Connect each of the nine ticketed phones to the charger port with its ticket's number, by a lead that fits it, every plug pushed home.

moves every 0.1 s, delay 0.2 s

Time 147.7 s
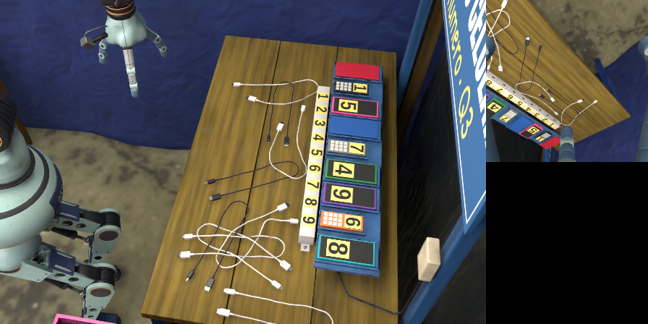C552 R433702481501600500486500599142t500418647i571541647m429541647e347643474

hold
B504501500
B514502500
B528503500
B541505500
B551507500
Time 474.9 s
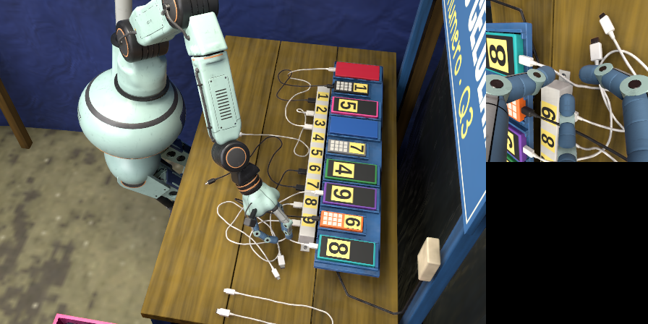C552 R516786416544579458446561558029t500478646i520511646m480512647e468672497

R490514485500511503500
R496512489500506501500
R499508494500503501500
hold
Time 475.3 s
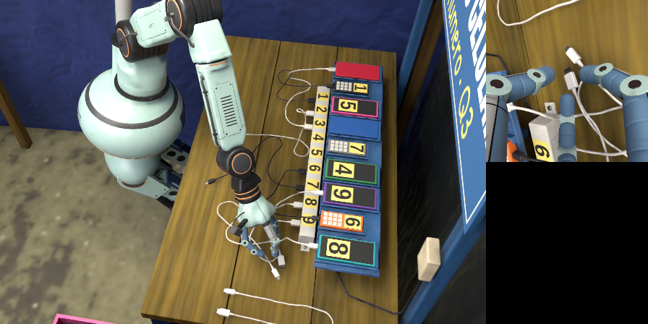C552 R510792409531582451457558569029t500478646i520511646m480512647e470677493

R500500500500500500500
hold
R501501499t500503500i497498500m503498500
R505504493501497498500t500503499i496498498m505497498
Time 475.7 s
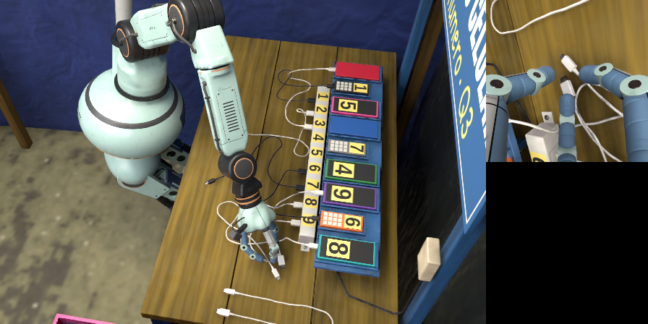C552 R510793408530582451458558570029t500478646i520511646m480512647e470677493

R509508487503495495500t500502500i497499500m502498500
R511512482504494494500t500503499i496498499m504497498
R511515482504494494500t500500501i500500501m499500501
R507514488504496495500t500502500i498498499m504498499
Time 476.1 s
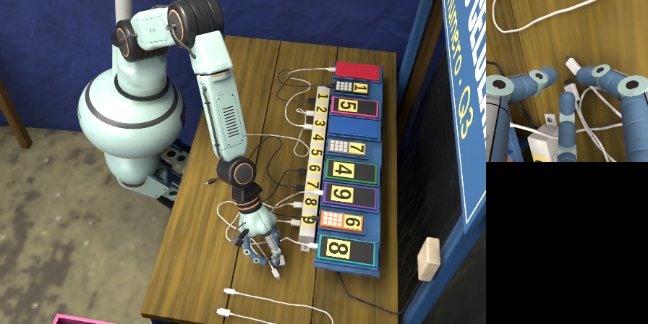C552 R512796404536582455457558570023t500480646i517510646m484509646e470683487

R502511495504498497500t500499501i501501501m499501501
R500508499503500499500
R498506500501502500500i501501501
R497503499499504502500
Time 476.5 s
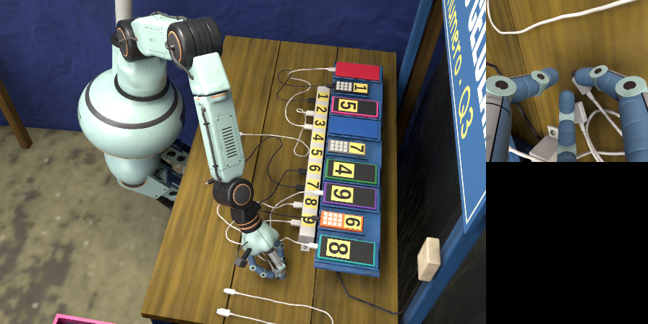C552 R515802400542582462457555571021t500481647i516510646m485509646e469689482

R494501499498506503500
R492501500497508504500i502501501
R491501500496509505500
R491501500496510505500
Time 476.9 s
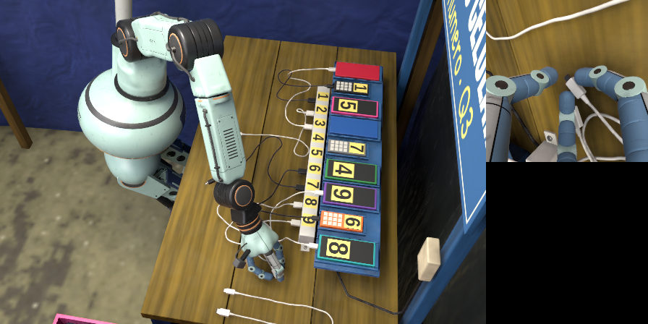C552 R513802400537583458460556573021t500481647i515509646m484509647e470688484

R493501501496509504500i503502501
R496501501498505503500
R498501500i503503501m499501500
hold
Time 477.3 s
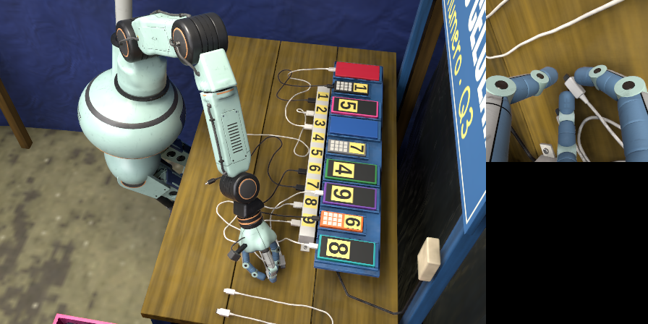C552 R509803400525582449466557575022t500481647i516509646m484509647e472687486

hold
R500501502500503500500
R500501505499506501500
R501501506499506501500i502504501m500502500
